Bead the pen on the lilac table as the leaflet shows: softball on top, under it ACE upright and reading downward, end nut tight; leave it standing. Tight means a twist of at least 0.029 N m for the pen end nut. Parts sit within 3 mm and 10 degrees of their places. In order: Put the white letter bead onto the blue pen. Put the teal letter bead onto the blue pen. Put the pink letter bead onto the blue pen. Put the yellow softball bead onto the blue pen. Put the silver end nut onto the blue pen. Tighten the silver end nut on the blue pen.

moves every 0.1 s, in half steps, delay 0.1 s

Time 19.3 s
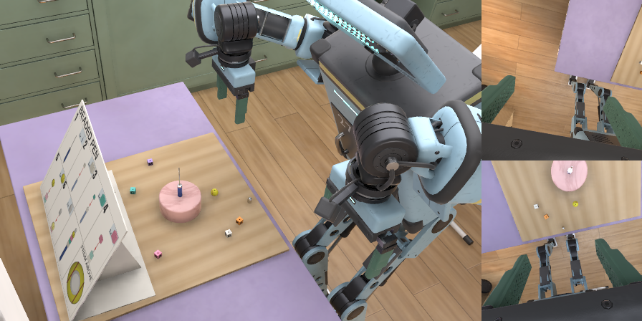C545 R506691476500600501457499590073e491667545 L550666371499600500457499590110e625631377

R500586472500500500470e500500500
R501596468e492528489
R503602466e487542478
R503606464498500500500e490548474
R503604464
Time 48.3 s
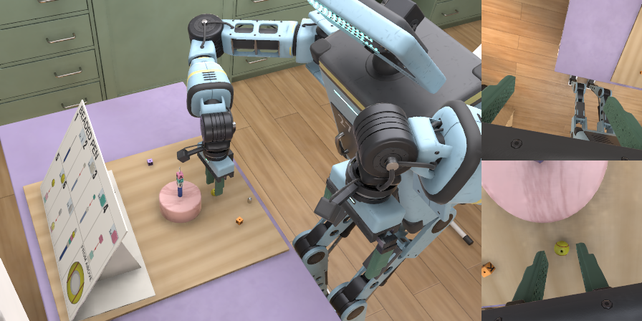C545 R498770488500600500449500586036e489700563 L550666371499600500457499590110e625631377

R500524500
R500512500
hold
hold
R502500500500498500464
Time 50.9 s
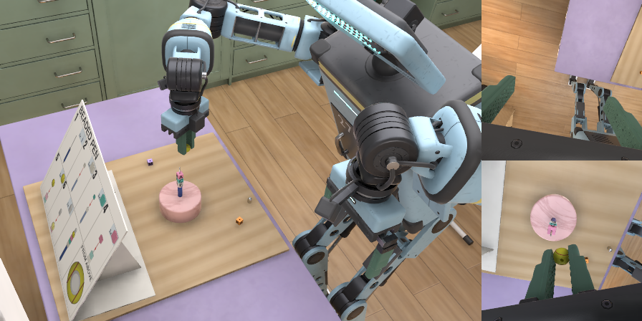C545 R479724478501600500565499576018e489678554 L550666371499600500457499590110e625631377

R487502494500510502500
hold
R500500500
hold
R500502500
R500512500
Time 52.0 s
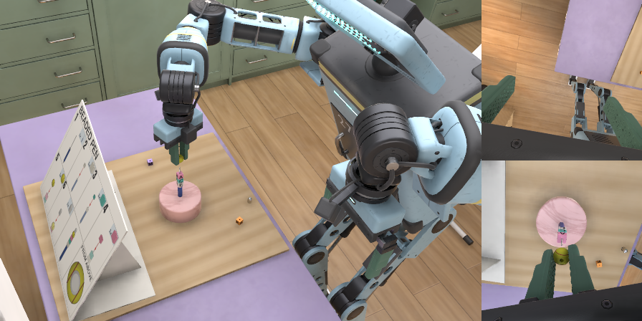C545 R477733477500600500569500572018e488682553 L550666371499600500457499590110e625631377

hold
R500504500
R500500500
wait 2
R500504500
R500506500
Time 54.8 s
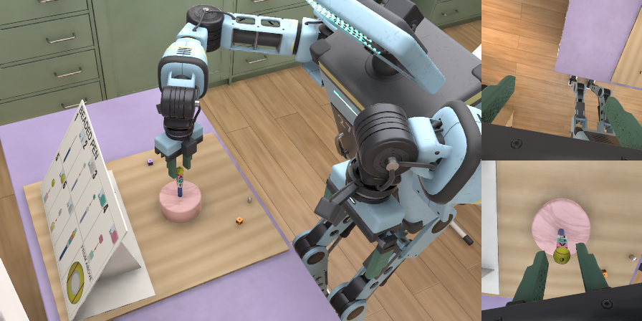C545 R477742477500600500570500572036e488687553 L550666371499600500456499590110e625631377

R518468486500488500500
R538474477500478500500
R561504471500462498500e500496474
R579534473500448500500e500508476
R589548499500444500500
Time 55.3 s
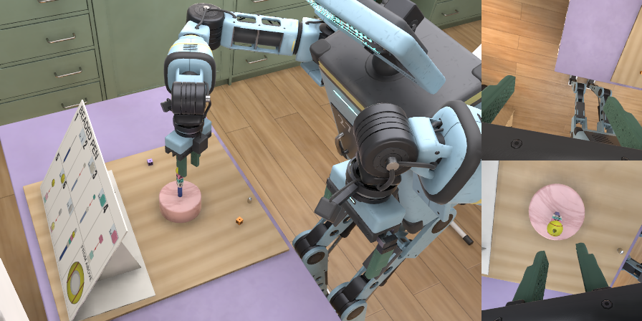C545 R483736473500600500560500580036e488684549 L550666371499600500456499590110e625631377

R591548528500444500500
R589550541500444500500
R587552541500446498500
R582550534500452498500
R571546525500458500500e500518498
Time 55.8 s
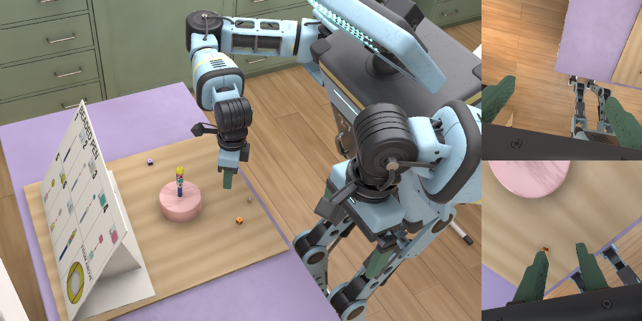C545 R509751478500600500506500600036e488691552 L550666371499600500457499590110e625631377

R550534517502470500500
R529520510500482498500
R514510504500492498500
hold
hold
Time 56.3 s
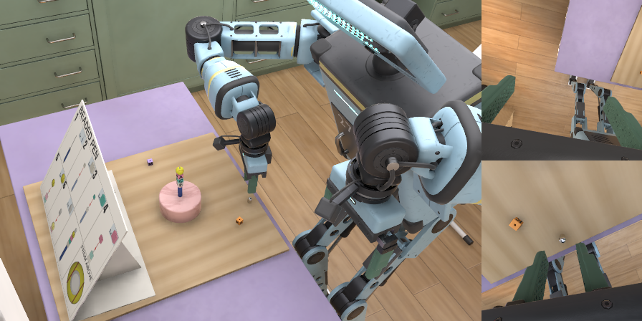C545 R521759482500600500481500598036e488695551 L550666371499600500456499590110e625631377

hold
R500514502
R502532502
R504548501500502500500
R502556498
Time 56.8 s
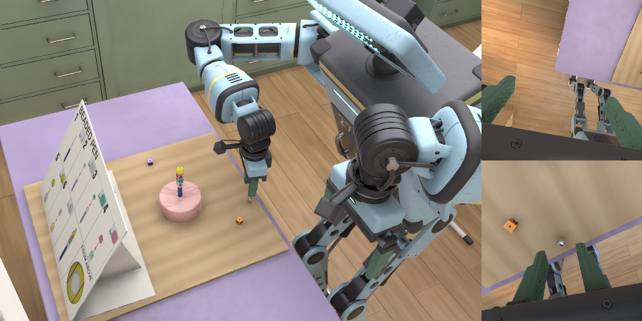C545 R522763483501600500481500598036e488697551 L550666371499600500457499590110e625631377

R502550500
R500536500
R500518500
R500506500500500502500
hold
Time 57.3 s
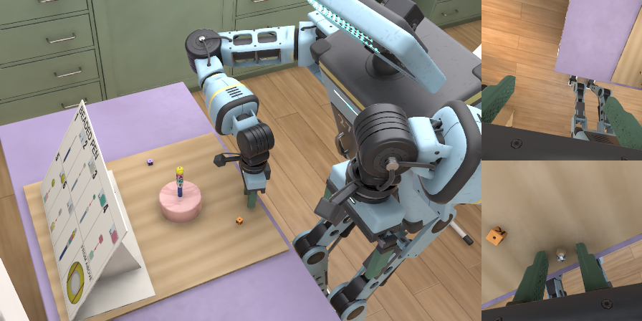C545 R522773483501600500481500598036e489704550 L550666371499600500456499590110e625631377

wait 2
R500500500
R500504498
R500508498
R500508500
R500508500
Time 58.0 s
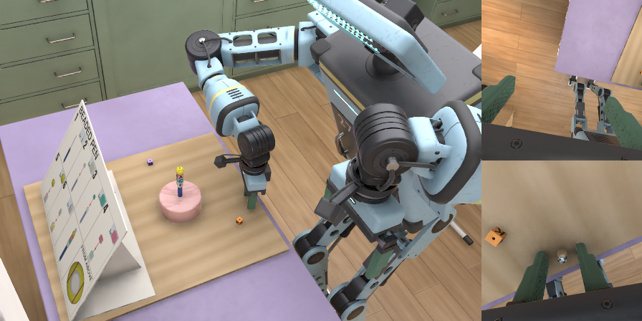C545 R522774482500600500481500598036e489704550 L550666371499600500457499590110e625631377

R500508500
R500500500
hold
hold
hold
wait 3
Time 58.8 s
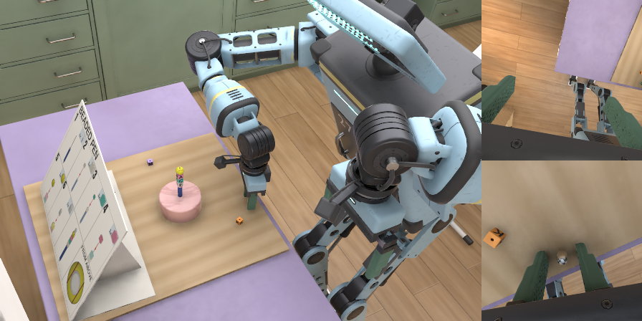C545 R522775482500600500482500598036e489705550 L550666371499600500457499590110e625631377

R500498500
R500496500498500500464
R500496500
hold
hold
hold
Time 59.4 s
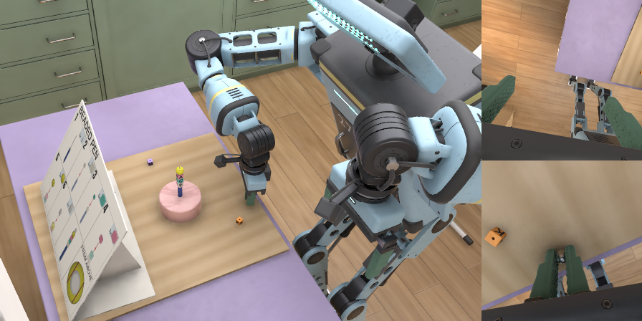C545 R522774482500600499482501598011e489705550 L550666371499600500456499590110e625631377

hold
R500484500
R494464499500498500500
R476440497500494500500
R458418496502488500500
R443406492502486498500
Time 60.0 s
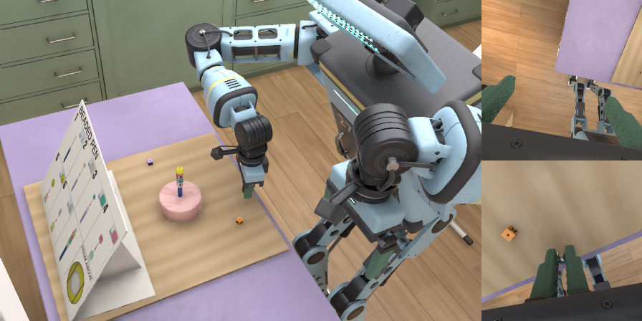C545 R520767482500600499479501598011e488700552 L550666371499600500456499590110e625631377

R433402490500484498500
R427402489500482500500
R425402489502480502500e503444507
R423404489502478502500
R421412488500478500500
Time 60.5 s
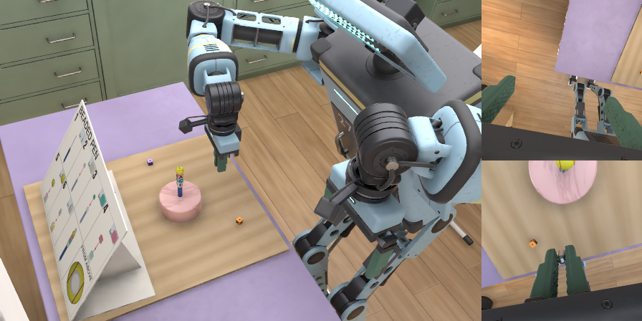C545 R501740480500600500464500593011e488685555 L550666371499600500457500590110e625631377

R413436489500482500500
R409458489500486502500
R429480490502490502500
R454494493502494502500
R478500497
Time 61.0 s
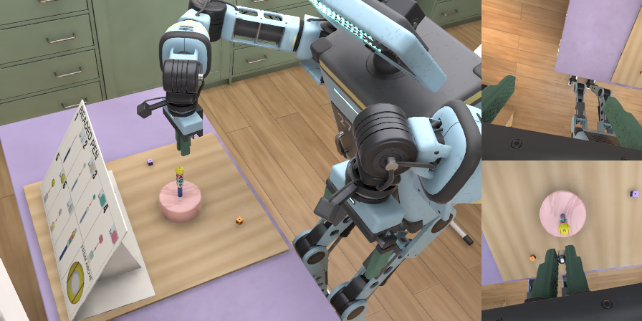C545 R478724476501600501449500586011e489679552 L550666371499600500456500590110e625631377

R494502499
hold
hold
R502514502
R502530502498500500500
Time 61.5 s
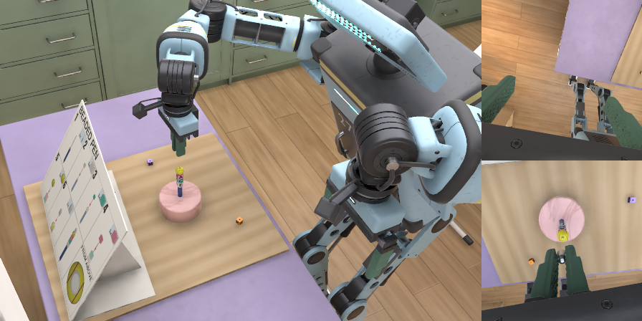C545 R476724476500600501449499586011e489679551 L550666371499600500457499590110e625631377

R501540504
R501544504
R500538502
R500528500
R500516500
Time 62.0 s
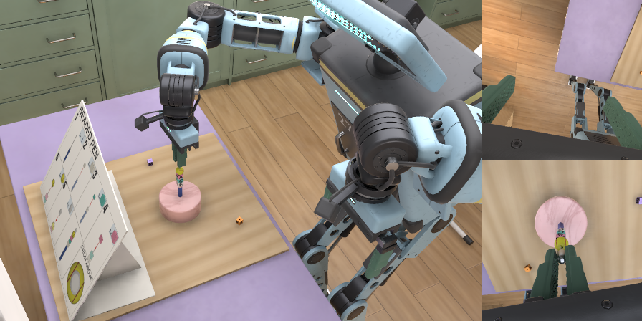C545 R477735477500600500449500586011e488684553 L550666371499600500457499590110e625631377

hold
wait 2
R500502500
R500506500
R500508500
R500508500
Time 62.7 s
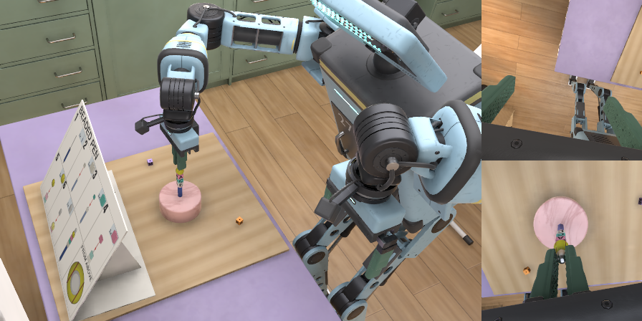C545 R477737477500600500449500586011e488686553 L550666371499600500456499590110e625631377

R502508500
R502508500e500494502
R500500500e500500500
hold
hold
